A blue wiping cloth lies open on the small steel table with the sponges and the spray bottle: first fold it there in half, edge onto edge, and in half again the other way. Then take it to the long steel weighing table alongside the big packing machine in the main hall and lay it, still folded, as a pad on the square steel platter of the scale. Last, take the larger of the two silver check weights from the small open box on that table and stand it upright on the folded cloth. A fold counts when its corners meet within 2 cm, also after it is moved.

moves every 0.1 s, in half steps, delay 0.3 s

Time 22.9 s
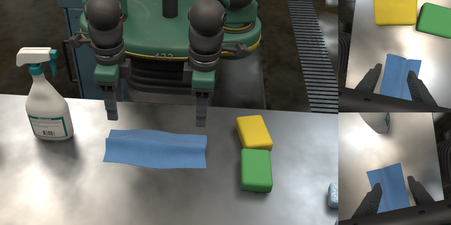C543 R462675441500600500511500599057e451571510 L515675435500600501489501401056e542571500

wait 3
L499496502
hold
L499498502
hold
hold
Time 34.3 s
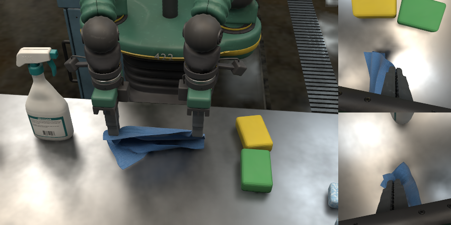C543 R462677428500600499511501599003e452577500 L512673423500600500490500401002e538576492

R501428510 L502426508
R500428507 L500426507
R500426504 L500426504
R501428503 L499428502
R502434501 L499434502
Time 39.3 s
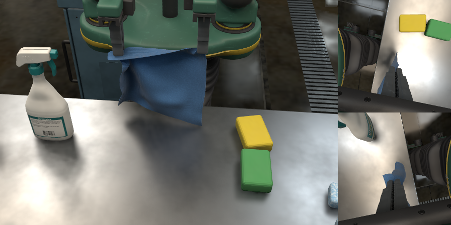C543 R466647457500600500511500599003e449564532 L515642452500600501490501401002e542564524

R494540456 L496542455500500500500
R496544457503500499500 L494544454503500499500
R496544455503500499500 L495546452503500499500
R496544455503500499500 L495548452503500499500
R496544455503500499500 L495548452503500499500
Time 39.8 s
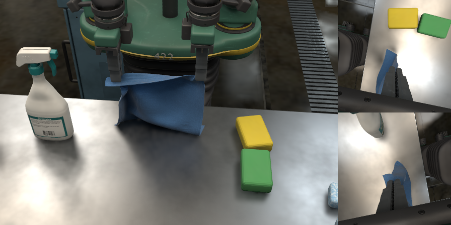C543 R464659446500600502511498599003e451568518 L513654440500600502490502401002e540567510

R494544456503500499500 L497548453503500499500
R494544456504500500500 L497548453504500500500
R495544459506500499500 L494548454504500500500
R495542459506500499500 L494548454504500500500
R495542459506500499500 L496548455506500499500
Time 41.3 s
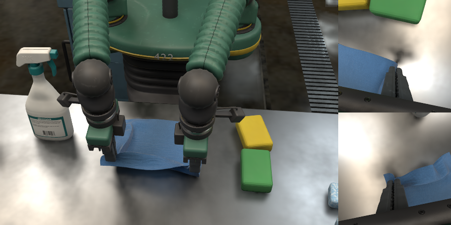C543 R461690415502599515511485598003e453598480 L510690406502599514490514402002e533600468

hold
hold
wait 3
R495510497494500501500 L500508496
R489522491489500502500e490498501 L500518488503500499500
R488532490486500500500 L501524484506500499500
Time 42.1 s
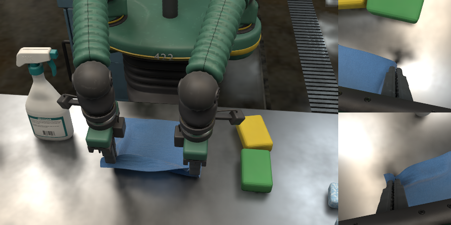C543 R461691415502599514511486598003e453598480 L510690405501599514490514402002e533600468

R488534490484500499500 L501522484506500499500
R490528494486500500500 L500514488
R494518498489500502509 L502506494500500500510
R498506496 L499500497497500501500
R498500492499500502515 L499498497497500501520
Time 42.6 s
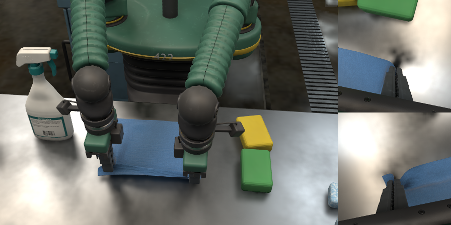C543 R459698412501600504511496599003e451596481 L510695402502598518490518402002e531610463

R499500487 L499496494496500500500
R500500486500500500515 L498498492496500500514
R498500485 L498496492494500501500
R498498485501500498511 L500496493494500501511
R499498487 L500496493
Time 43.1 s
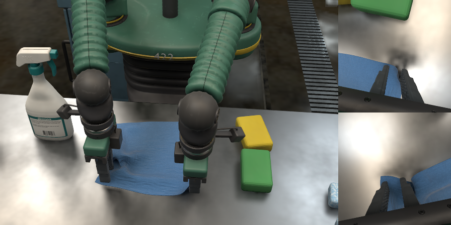C543 R458700410500600500511500599032e451597480 L510696400502599515490516402033e531611463

R498492489 L498492492496500500500
R500468493 L499472497493500500500
R501440503499500502500 L500450507489500502500
R503424528497500501500 L503434533487500501500
R506420554497500501506 L505432560490500501506
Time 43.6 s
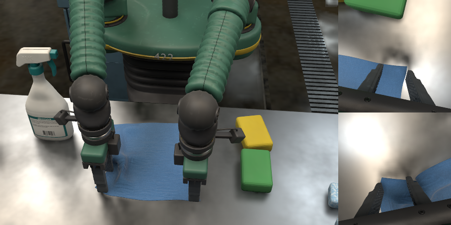C543 R457699406500600501511499599050e451600478 L509695397502599511490512401050e532609464

R509422572 L507432583493500500500
R509428579 L507438590494500501505
R509438572 L505448581496500500500
R507452556 L504458564497500501500
R503472533 L503476537
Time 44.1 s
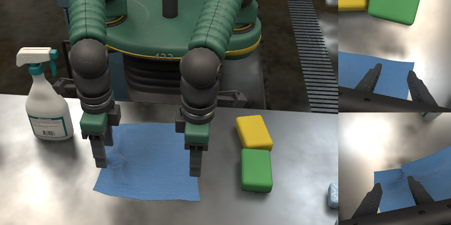C543 R459680416500600499510501599056e451583493 L511679410500600502490502401058e536584481

hold
hold
hold
L499496502
hold
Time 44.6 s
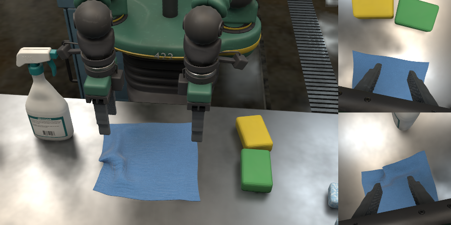C543 R460672426500600499511501599056e451577500 L512672421500600500490500401058e538577490

hold
R501496503
R501496503
hold
hold
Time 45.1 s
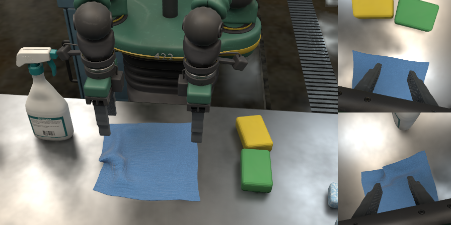C543 R460672426500600500511500599056e451577500 L511672421500600500490500401058e538577490

R496524500500496500504
R490552494500492500508
R485572490500490500500
R486578489500490500500
R486576491500490500500
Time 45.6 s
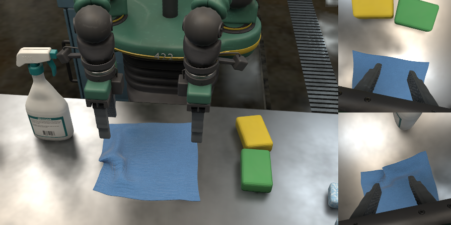C543 R459677425500600500508500600064e451579498 L511672421500600500490500401058e538577490

R490566494498492499500
R494550498
R497534501
R499520502
R499514502500500500511
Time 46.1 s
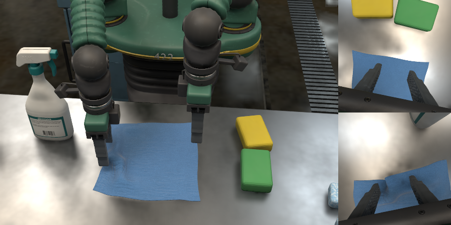C543 R456696423500600500500500600064e450586489 L511672420500600500490500401058e538577490

R500506500
R498500499500500500518
hold
R497502498500500500509
hold
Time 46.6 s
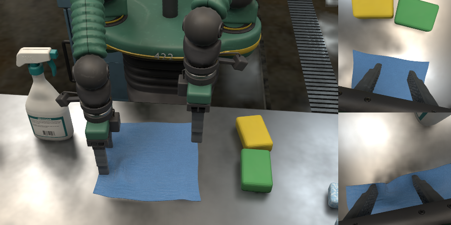C543 R456700422500600500500500600084e450588488 L511672421500600500490500401058e538577490

R497500498500500500510
hold
R497500498500500500508
R497500498
hold
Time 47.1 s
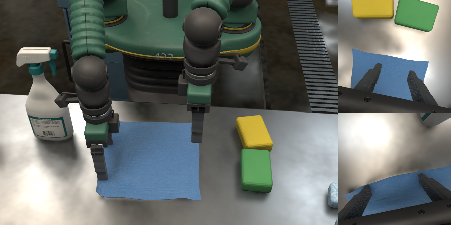C543 R456700422500600500500500600102e450588487 L511672421500600500490500401058e538577489

R498490499
R500476500500500500495
R503454502
R507436507500500500474
R506422516
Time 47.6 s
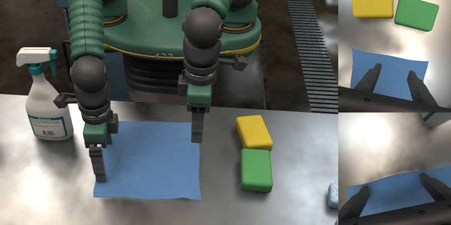C543 R455698421500600500500500600105e450588487 L511672420500600500490500401058e538577490

R507416523500500500467
R505422527
R502434523
R501460513502500501500
R501484506
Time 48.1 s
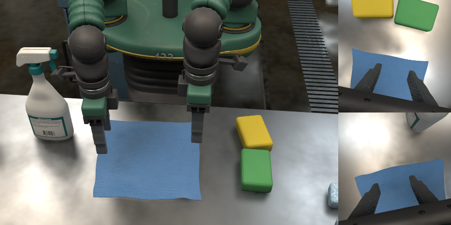C543 R457679425500600499500501600058e450579497 L511672421500600500490500401058e538577490

hold
hold
hold
hold
hold
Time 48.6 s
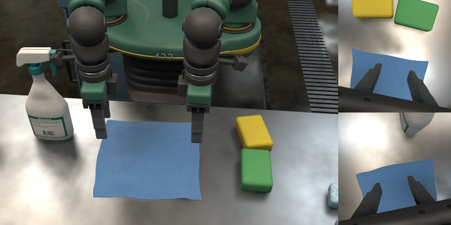C543 R457674426500600500500500600058e450578499 L511672420500600500490500401058e538577490

R499500502
hold
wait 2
R501522503500502500500 L497524505500498500500
R501548503 L494554510500496500500
R500566500500502500500 L491574514500494500500
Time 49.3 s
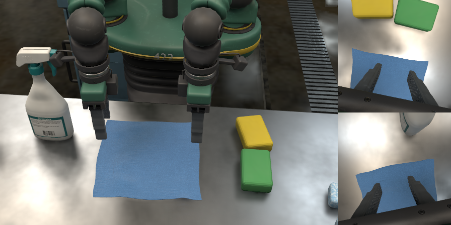C543 R457675426500600500500500600058e450578499 L511672420500600500490500401058e538577490

R498572499498504499500e495522471 L490580512498492499500
R498572503e495524471 L491582514498494499500
R498566503500504500500e499526471 L491574514500494500500
R499552502499502502500 L496556510
R499534502497500501495 L498536503499498502495
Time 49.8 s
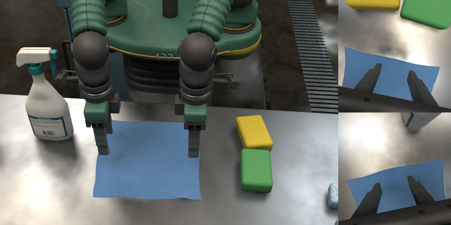C543 R457692426500600500503500600058e450583493 L509691423500600500495500400058e535581484

R501516503 L501516503
R501504503500500500486 L501506506500500500490
R503504502 L502506504500502500490
R503504499500500500490 L503506499500502500490
R506504499500500500490 L504506500500500500490
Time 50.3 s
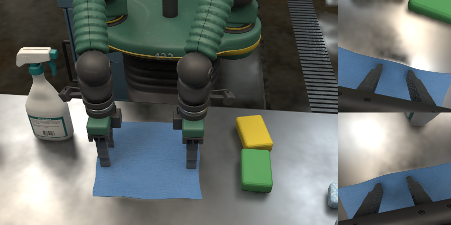C543 R457700426500600500503500600040e450586489 L509700424500600500497500400043e534584481

R504504500500500500490 L504506500500500500490
R504504500501500498490 L507506500500500500490
R504504500501500498490 L506506499500500500490
R506504499500500500490 L506506499500500500490
R506504502500500500494 L506506499500500500493
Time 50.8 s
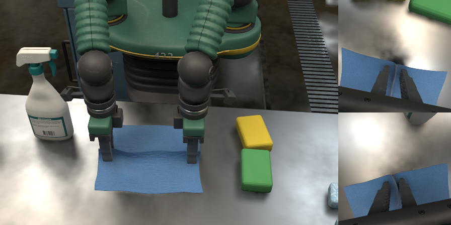C543 R457700426500600500503500600021e451586489 L509700424500600500496500400023e535584481

R506504502500500500495 L507506500500500500493
R506504499
hold
hold
hold
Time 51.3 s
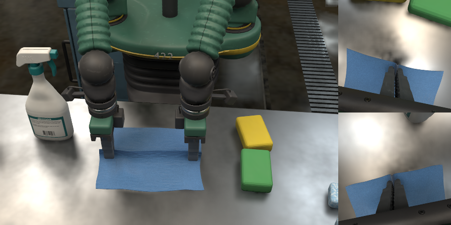C543 R458700426500600499503501600003e451586489 L510700424500600499497499400005e535584481

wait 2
R503490499 L505492496
R503472495501502498500 L505474492501502498500
R502442489500504500500 L502442485500502500495
R500418488 L502418482500504500500
R501406484496504500500 L502406475496504500500
R503404476493506500500 L502404466493506500500
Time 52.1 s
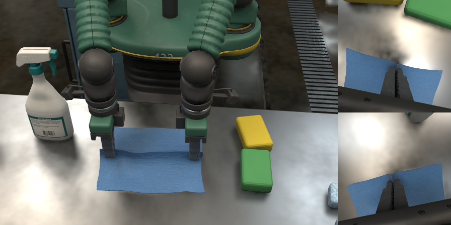C543 R458694424500600500505500600003e451584491 L511695422500600500496500400003e536583483

R502408466490506501500 L503408454487506501500
R504416460485506502500 L503416450485506502500
R504428456479504503500 L502428449478504501500
R502442456476502501500 L500442451476502501500
R496462465478502501500 L498462461477502502500
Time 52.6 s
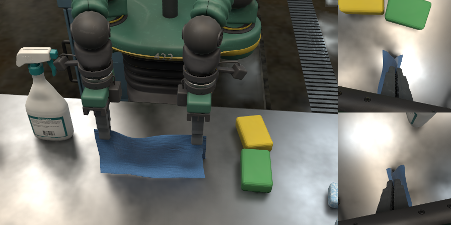C543 R459671417499600492509508599003e452579497 L511671412499600492491492401002e538578488

R496478476485502502500 L497478475483502501500
R499490487492500502500 L499490487490500501500
hold
hold
hold
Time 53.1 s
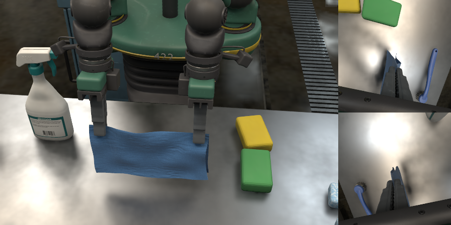C543 R459662408497597477511523597003e452577500 L511662403498597476490476403002e538576491

hold
hold
hold
hold
hold
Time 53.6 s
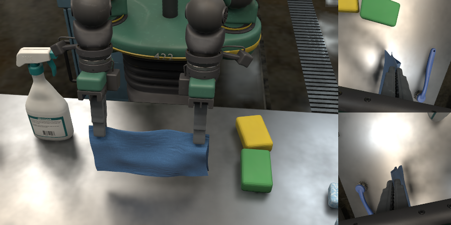C543 R459662408497597476510524597003e452577500 L511662403498597476490476404002e538576491

hold
hold
hold
hold
hold
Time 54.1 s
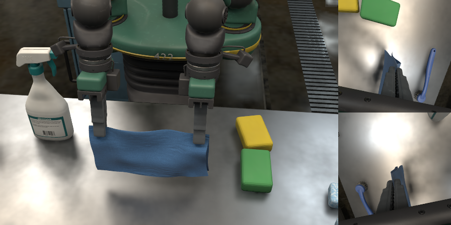C543 R459662408497597476510524597003e452577500 L511662403498597476490476404002e538576491

hold
hold
hold
hold
hold
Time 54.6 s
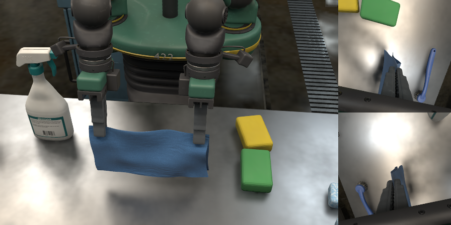C543 R459662408497597476510524597003e452577500 L511662403498597476490476404002e538576491

hold
hold
R501512510493500500500 L500512512493500500500
R502528523486500500500 L501526522487500501500
R504536538483500501500 L503536537485500502500
R504538550485500502500 L505540548485500502500
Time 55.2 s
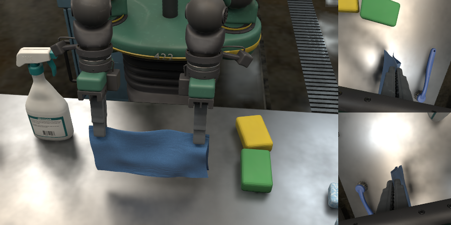C543 R459663408497597475510525596003e452576501 L511664403498597474490474404002e538576492

R505538555 L507540556490500501500
R505536560496500500500 L507536561496500500500
R507536561497500501500 L505534563
R505536563 L505536563
R505540563 L507540561500500500500
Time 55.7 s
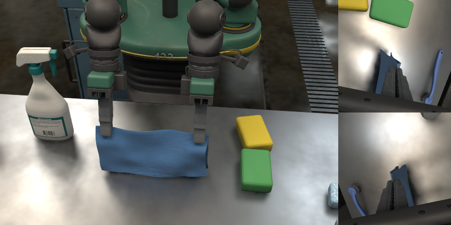C543 R460674421496593465510536593003e453571512 L512674415496593464490464407002e539570502

R505546560 L506546558
R506550554 L505548553
R505550548 L505550548
R504550545 L504550545
R505546541503500499505 L504546543500500500510
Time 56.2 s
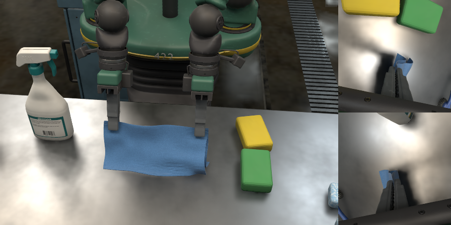C543 R462686436496593464510536593003e455569517 L514686430496593464490464407002e538568507

R503532533 L503532533503500499505
R501516524507500500518 L501516524507500500516
R502506520515500498500 L503506518515500498500
R501498517523500498521 L504500517523500498527
R502498520528500497500 L502498520528500497500
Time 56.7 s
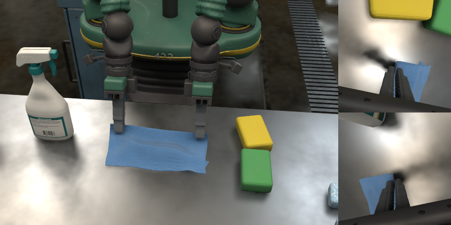C543 R463696445496594466510534594020e458570515 L515697440496594466490466406015e535569506

R504498524531500496517e477510473 L501498524531500496517
R504500531531500496500e480512471 L501500532533500497500
R504504535530500498500 L502502534530500498500
R504506538520500498500 L503506537520500498500
R503506540510500499500 L503506540
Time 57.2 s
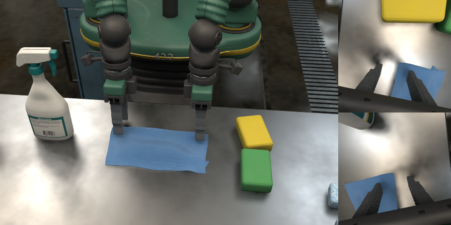C543 R463697451499600490511510599055e452572510 L515697445500600491490491401055e539571499

R502498542 L505500541502500501500
R503488540 L503488540
R503462525 L503462525
R501436506 L500436507
R497430475 L497430475
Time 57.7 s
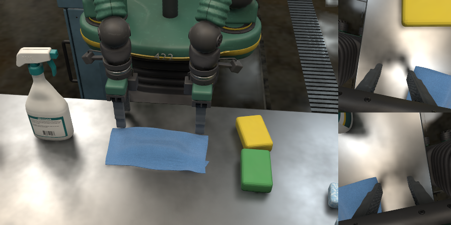C543 R464698461500600500511500599055e452571511 L516698455500600500489500401055e540570501

R494436446 L495436445
R491444424 L491444424
R491450416 L493448417
R491456428 L494456427
R493464448 L495464445
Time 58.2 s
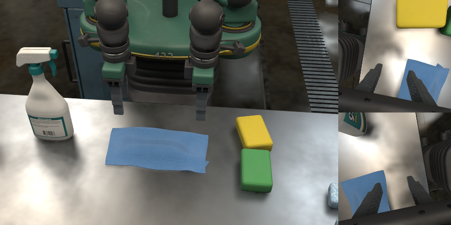C543 R464682452500600500511500599055e450569515 L515682446500600500489500401055e541569505

R497478472 L497478472
hold
hold
hold
R502520489 L496520488500500500500
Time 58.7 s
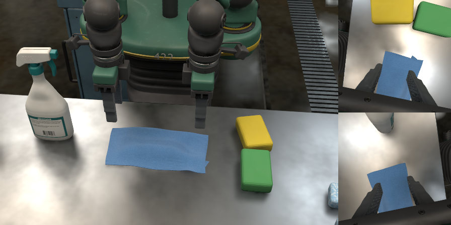C543 R462675440500600501511499599055e450572509 L514675434500600500489500401055e541571499

R503546473501500498500 L492546471503500499500
R501564461503500499500 L491564459
R502572456503500499500 L488572455503500499500
R504572460 L489572458
R504566467500500500500 L489566465500500500500
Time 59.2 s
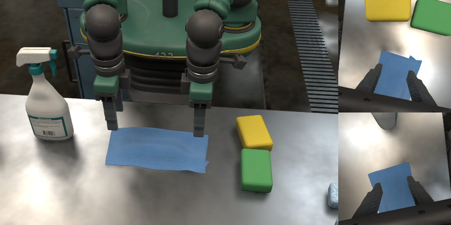C543 R462683435500600502511498599055e451576501 L513683429500600502490502401055e540576490

R503550481 L494550480
R500534493500500500497 L497534493500500500497e487520480
R499516502 L499516502497500501497e491510492
R498506506498500499495 L500506504497500501495e497504498
R499504509 L500504507
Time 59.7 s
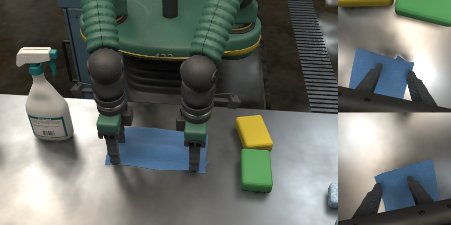C543 R463699427500600503511497599052e452586489 L511699421501600504489504401052e537587478

R502504508502500501493 L502504508503500499493
R501504510 L501504510
R501502510502500501495 L501504510500500500496
R500502512 L501504513
R501502510501500498495 L501502510500500500494
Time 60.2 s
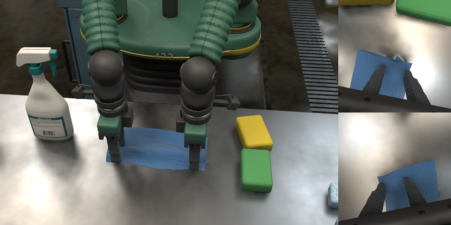C543 R463699428500600502511498599041e453586490 L511699422501600503489503401040e536586479

R501500510 L502500508
R500496507500500500492 L502498508500500500493
R501494510 L501496510
R500492512499500502492 L501494510499500502490
R500492512 L501494513
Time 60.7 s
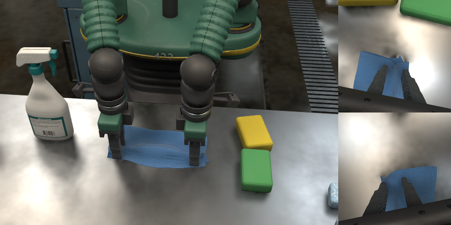C543 R463699430501600502511498599024e452585491 L511699424501600502489502401025e537585480

R500494512498500499492 L503496514498500499494
R501496513498500499500 L501496513
R501498513497500501495 L500496512498500499495
R501498513499500502495 L501496510
R501500510 L502496511499500502500
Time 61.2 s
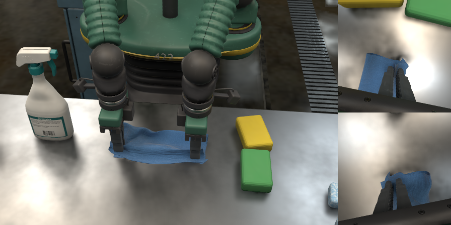C543 R464698432500600501511499599009e452582493 L511699426500600501489501401008e537583482

R500498507500500500500 L502496508
L500496504
hold
hold
hold
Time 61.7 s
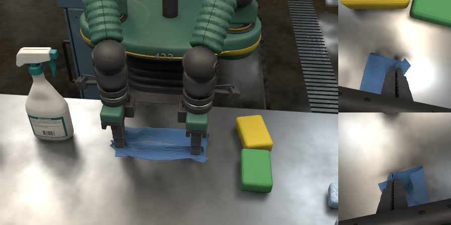C543 R464698434500600500511500599003e453581495 L512698428500600500489500401003e537581484

hold
R499486502 L501486503
R499472502 L501472503
R497454501 L501454503
R497438501 L502438504
R498426503 L503426507
R499420509 L502420511
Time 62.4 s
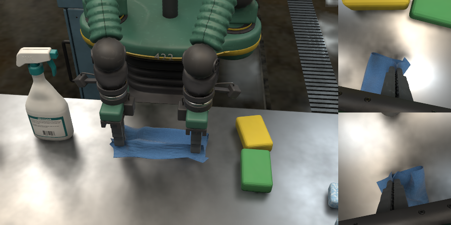C543 R464695434500600500511500599003e453579497 L512695428500600500489500401003e538579486

R500412519 L503412518
R502408527 L503406528
R502406534 L505406536
R504408543 L504408543
R505412553 L506414551
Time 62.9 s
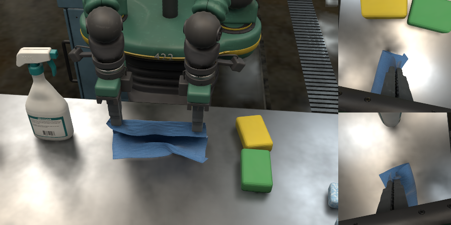C543 R464674436500600500511500599003e451572508 L512675430499600500489500401003e540572498

R505420563 L507420561
R506428570 L507426571
R507434575 L507434578
R508450585504500500500 L509450586504500498500
R509466591507500500500 L511466592507500497500
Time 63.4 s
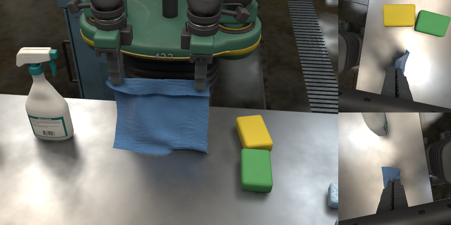C543 R465652449500600499511501599003e450566526 L514652443499600499489499401003e541565517

R509482598510500499500 L509482598510500499500
R511494602510500499500 L510496601512500500500
R510506596512500500500 L510506596513500499500
R509516584513500499500 L510516585511500498500
R506534558513500499500 L506532558511500498500
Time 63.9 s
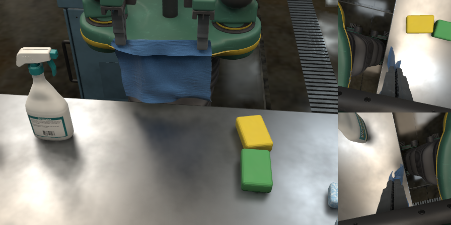C543 R467642472501600503511496599003e447564547 L516643466500600503489503401003e542564539

R503548533512500500500 L503548533513500499500
R500558507 L503558507
R500560488506500499500 L501562487504500500500
R497554472 L498554470
R494542456 L494542456
